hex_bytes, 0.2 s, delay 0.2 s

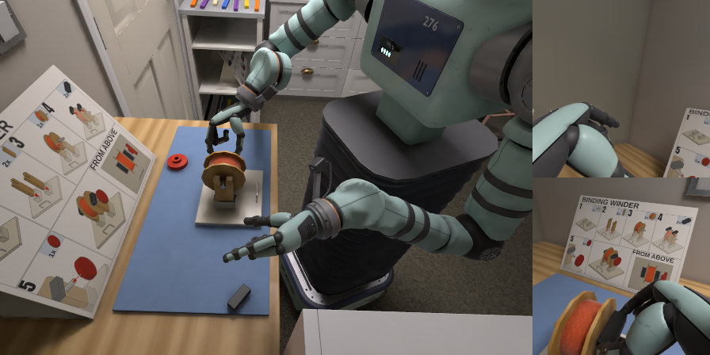R -73 429 446, 1 79 -61, -100 3 1, 25, tips 14 13 105, 11 65 105, 5 38 53. L -23 380 213, -94 34 7, 23 43 87, 61, tips 13 10 103, 13 -89 104, 5 -37 63. Base. Camera 548, 3 75 66, 100 -4 0

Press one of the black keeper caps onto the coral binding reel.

7FF80280D800800800D9E7D26D08527CD9308538008008008008008008008008003F4800800800800800800800800800800800800
